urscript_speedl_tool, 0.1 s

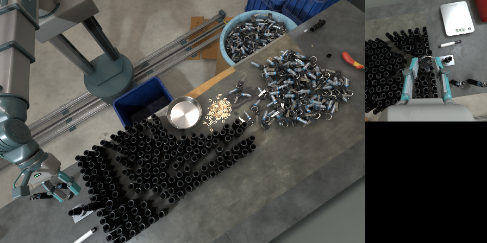R -417 564 -29, 28 75 -60, -91 1 -41, 37. Base. Camera 1541, -11 94 31, 99 12 0

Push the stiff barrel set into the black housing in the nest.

speedl(in_tool([0.032, 0.220, 0.064, -0.06, 0.51, 0.08]), a=5)
rq_move(255)
set_base([0.000, 0.000, 0.00])
